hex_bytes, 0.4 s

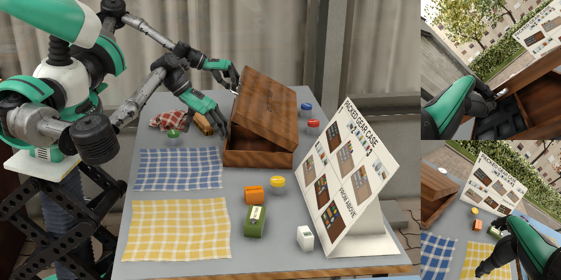R -34 658 1327, 0 100 0, 96 0 -28, 96, tips 15 -12 123, 21 106 124, 4 106 125, -13 107 122, -28 104 102. L 59 685 1718, 45 89 -4, -89 45 8, 0, tips 15 -43 124, 23 -51 125, 6 -48 123, -10 -43 56, -22 -42 51. Base. Camera 1702, -1 46 89, 100 3 0

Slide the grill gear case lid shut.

8008008008008008000008008008008008008008008008008008008008008008008049E8990800800800FFF80E7F37FD8047E980D800800800800800800800800800800800800
